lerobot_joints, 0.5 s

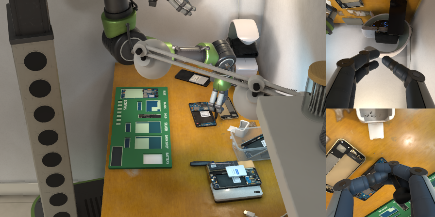R joints -11 1 75 21 -53 137, 450 -127 52, -15 -12 -98, -68 -71 20, 0, tips 0 4 125, 12 -1 128, -12 4 128. L joints -18 -31 128 -46 -57 -61, 439 165 302, 71 -29 -64, 35 94 -4, 4, tips 0 11 146, 12 -10 147, -12 -10 147. Torso joints 792. Base. Camera -116 -1398 1054, 23 78 -58, 96 -28 0
{"right_j1.pos": -11.3, "right_j2.pos": 0.5, "right_j3.pos": 74.6, "right_j4.pos": 21.1, "right_j5.pos": -53.4, "right_j6.pos": 136.5, "right_grip.pos": 0, "right_thumb_x.pos": 0.0, "right_thumb_y.pos": 3.8, "right_thumb_z.pos": 124.8, "right_index_x.pos": 11.5, "right_index_y.pos": -1.0, "right_index_z.pos": 128.3, "right_middle_x.pos": -11.5, "right_middle_y.pos": 3.7, "right_middle_z.pos": 127.6, "left_j1.pos": -18.2, "left_j2.pos": -31.2, "left_j3.pos": 128.2, "left_j4.pos": -45.8, "left_j5.pos": -56.7, "left_j6.pos": -60.5, "left_grip.pos": 3, "left_thumb_x.pos": 0.0, "left_thumb_y.pos": 10.9, "left_thumb_z.pos": 145.7, "left_index_x.pos": 11.5, "left_index_y.pos": -10.3, "left_index_z.pos": 146.7, "left_middle_x.pos": -11.5, "left_middle_y.pos": -10.3, "left_middle_z.pos": 146.5, "t1.pos": 791.7, "forward.pos": 0.0, "left.pos": 0.0, "turn_left.pos": 0.0}

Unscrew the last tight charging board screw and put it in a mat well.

{"right_j1.pos": -11.9, "right_j2.pos": 0.0, "right_j3.pos": 74.6, "right_j4.pos": 11.5, "right_j5.pos": -46.9, "right_j6.pos": 159.7, "right_grip.pos": 0, "right_thumb_x.pos": 0.0, "right_thumb_y.pos": 18.2, "right_thumb_z.pos": 111.9, "right_index_x.pos": 11.5, "right_index_y.pos": -15.3, "right_index_z.pos": 118.6, "right_middle_x.pos": -11.5, "right_middle_y.pos": -7.1, "right_middle_z.pos": 120.6, "left_j1.pos": -18.2, "left_j2.pos": -31.2, "left_j3.pos": 128.2, "left_j4.pos": -45.8, "left_j5.pos": -56.7, "left_j6.pos": -60.5, "left_grip.pos": 4, "left_thumb_x.pos": 0.0, "left_thumb_y.pos": 11.7, "left_thumb_z.pos": 146.2, "left_index_x.pos": 11.5, "left_index_y.pos": -10.8, "left_index_z.pos": 146.6, "left_middle_x.pos": -11.5, "left_middle_y.pos": -10.4, "left_middle_z.pos": 146.5, "t1.pos": 791.7, "forward.pos": -0.1, "left.pos": 0.0, "turn_left.pos": 0.0}
